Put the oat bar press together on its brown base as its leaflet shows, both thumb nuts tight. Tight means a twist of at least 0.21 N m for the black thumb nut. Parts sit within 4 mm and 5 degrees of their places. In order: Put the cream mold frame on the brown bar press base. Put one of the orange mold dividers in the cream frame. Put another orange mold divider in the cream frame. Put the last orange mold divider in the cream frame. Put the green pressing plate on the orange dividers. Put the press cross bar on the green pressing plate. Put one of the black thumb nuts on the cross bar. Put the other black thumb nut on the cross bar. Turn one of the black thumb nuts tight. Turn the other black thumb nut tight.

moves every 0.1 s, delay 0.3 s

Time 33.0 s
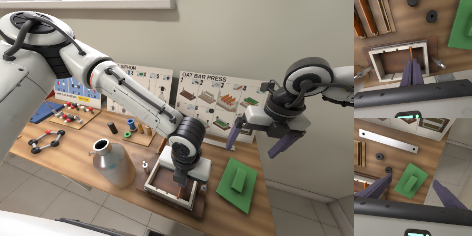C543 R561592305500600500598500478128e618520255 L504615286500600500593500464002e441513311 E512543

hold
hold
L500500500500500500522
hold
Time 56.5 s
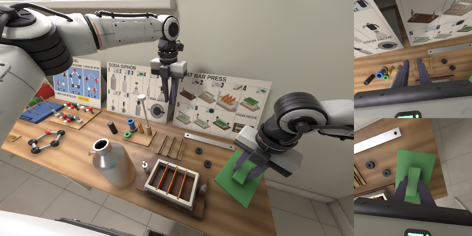C543 R553601291500600500566500425032e619522255 L492579361500600500593500464024e436512310 E512543

R456491500499523500500e465482527
R451497499500523501500e461486527
R450500499501523501500e459488525
R450499500501523501500
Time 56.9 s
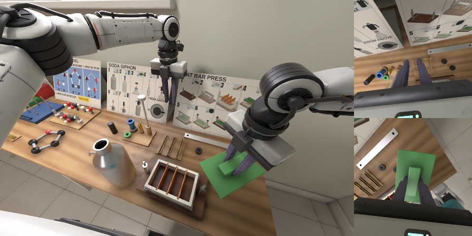C543 R539590290501600500536500407032e610513262 L492579361500600500593500464024e436512310 E512543

R450499499500523501500
R451500499500523501500
R455501499500522500500
R461503499500519501500
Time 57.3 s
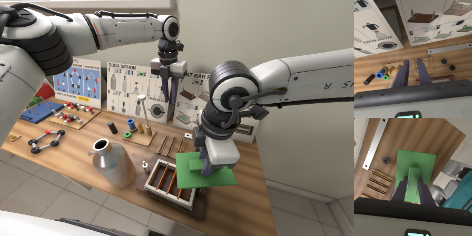C543 R516589290500600500501500400032e591507273 L492579361500600500593500464024e436512310 E512543

R472504500501514501500
R484504500501509501500
R493502500500505500500
hold
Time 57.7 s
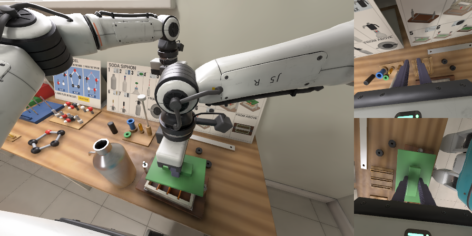C543 R498591290500600499470500404032e572505280 L492579361500600500593500464024e436512310 E512543

R500500500500500500500
hold
hold
R500502500
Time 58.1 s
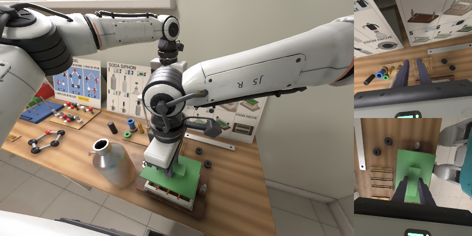C543 R495592290500600500464500407032e567505281 L492579361500600500593500464024e436512310 E512543

R500507500
R500515499
R500521499e497506503
R500525500e496508504
R500525500e497511505
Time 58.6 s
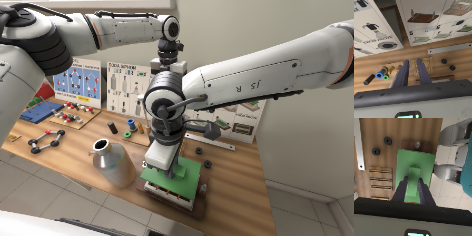C543 R495594290500600500464500407032e567506281 L492579361500600500593500464024e436512310 E512543

R500521500e497510504
R500516500e497507503
R500511500
R500508500500500500507
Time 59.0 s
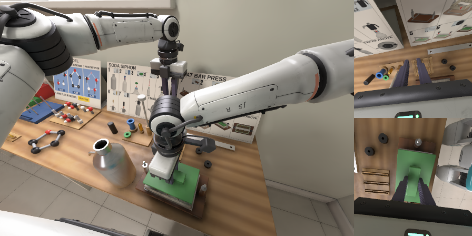C543 R495605289500600500464500407032e565510283 L492579361500600500593500464024e436512310 E512543

R500505500
R500503500
hold
R501502500500500500500
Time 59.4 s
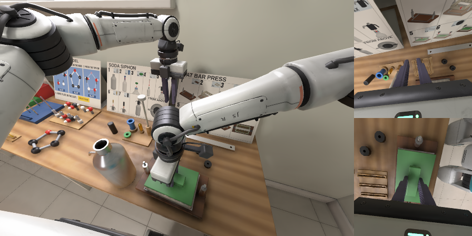C543 R495610290500600500464500407032e564513284 L492579361500600500593500464024e436512310 E512543

hold
hold
hold
hold
R501503500500500500530
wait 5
